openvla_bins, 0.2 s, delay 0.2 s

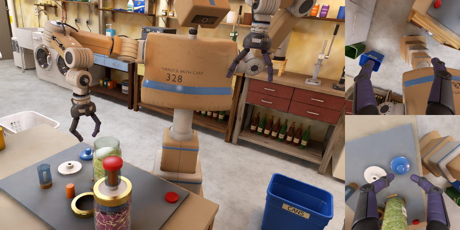R -334 82 966, -3 89 45, 75 -28 60, 36, tips 0 -27 146, 0 26 146. L 276 -139 875, -9 92 39, -100 -9 -2, 126, tips 0 75 146, 0 -74 147. Base. Camera 1429, 9 -92 -39

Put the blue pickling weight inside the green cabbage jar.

128 129 129 128 125 126 74 128 128 128 128 128 128 128 128 128 128 128 128 255 128 128 128 128 128 128 128 128 128
